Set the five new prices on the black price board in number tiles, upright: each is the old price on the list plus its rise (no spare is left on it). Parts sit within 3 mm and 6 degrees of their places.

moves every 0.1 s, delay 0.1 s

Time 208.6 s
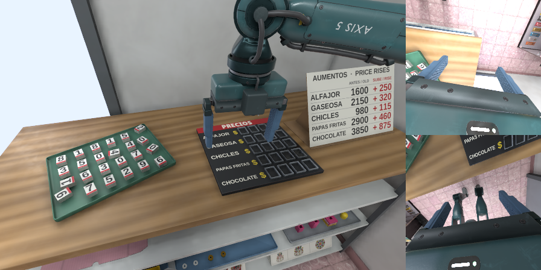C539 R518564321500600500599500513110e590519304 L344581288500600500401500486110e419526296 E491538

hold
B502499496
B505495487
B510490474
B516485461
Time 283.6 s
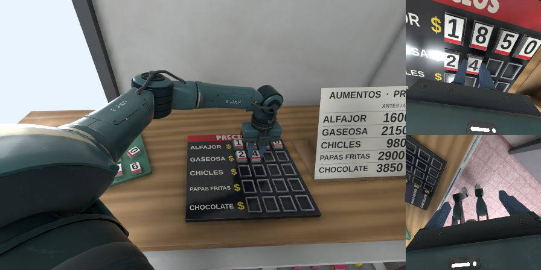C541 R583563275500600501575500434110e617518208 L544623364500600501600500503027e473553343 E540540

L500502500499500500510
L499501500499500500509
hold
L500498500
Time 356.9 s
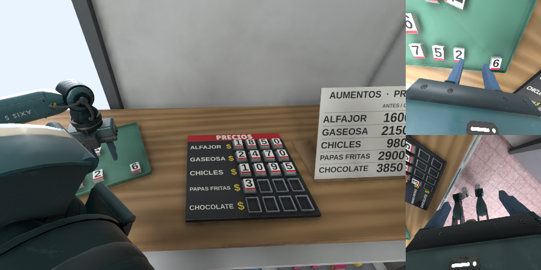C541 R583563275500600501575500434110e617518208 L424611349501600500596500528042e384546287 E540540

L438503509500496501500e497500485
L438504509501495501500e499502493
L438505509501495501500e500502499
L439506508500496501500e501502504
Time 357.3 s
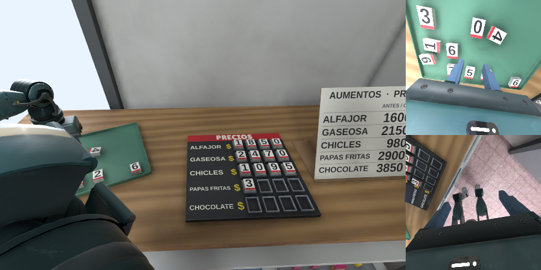C541 R583563275500600500575500434110e617518208 L397613353501600500594499535042e382547281 E540540

L444507508500497501500e502502509
L452507508500497500500e502502513
L466507506500497501500e502502512
L479505504
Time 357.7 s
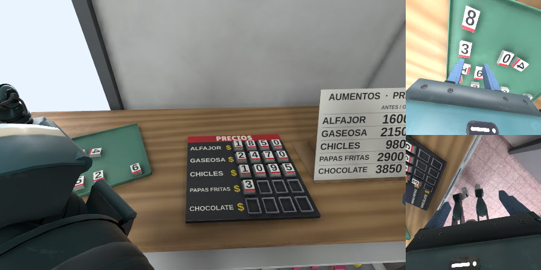C541 R583563275500600501575500434110e617518208 L372616357501600500592499540042e383548284 E540540

L491503502
hold
L500500501
hold
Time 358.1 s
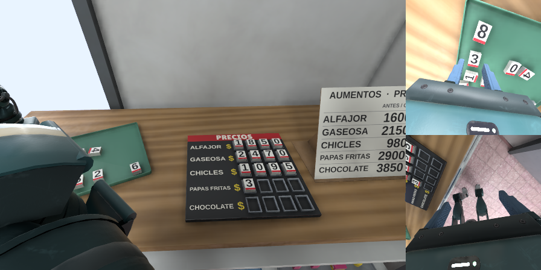C541 R583562275500600501575500434110e617517208 L367617358500600500591500541042e383548286 E540540

hold
L502505500500499500500
L503510500500498500500
L502513501
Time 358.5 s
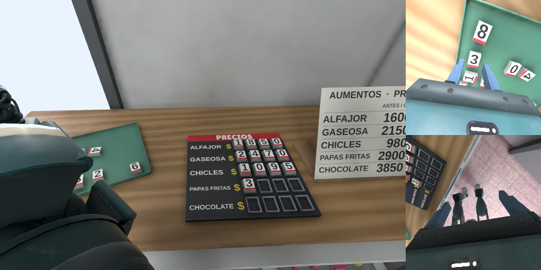C541 R583563275500600500575500434110e617517208 L367618358500600500591500542042e384548287 E540540

L500514501
L500512500
L500510499
L500507500
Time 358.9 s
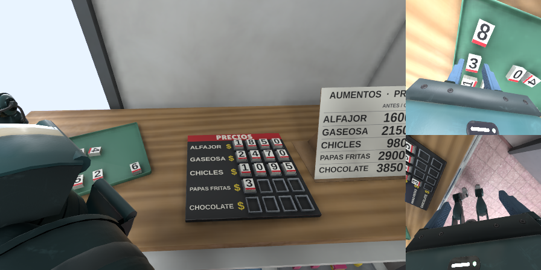C541 R583563275500600500575500434110e617517208 L367624358500600500591500543042e384549288 E540540

L500504500
hold
hold
L500500500500500500460
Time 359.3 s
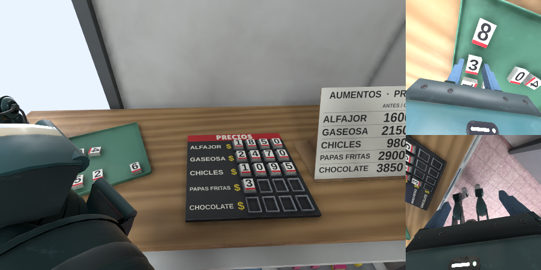C541 R583563275500600500575500434110e617517208 L367625358500600500590500543042e384549288 E540540

L500500500500500500460
L500500500500500500464
hold
hold
